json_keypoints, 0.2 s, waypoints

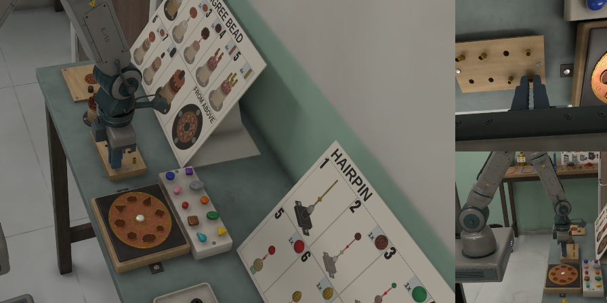R 423 51 39, 0 0 -100, -3 -100 0, 6. Base. Camera 105 -792 984, 41 59 -70, 88 -45 15
{"arm": {"points": [422.8, 51.1, 159.4, 423.1, 64.4, 39.5, 422.2, 38.5, 39.4]}, "base": [0.0, 0.0, 0.000]}

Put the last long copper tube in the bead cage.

{"arm": {"points": [422.9, 52.0, 170.3, 423.5, 65.6, 50.4, 422.3, 39.4, 50.3]}}
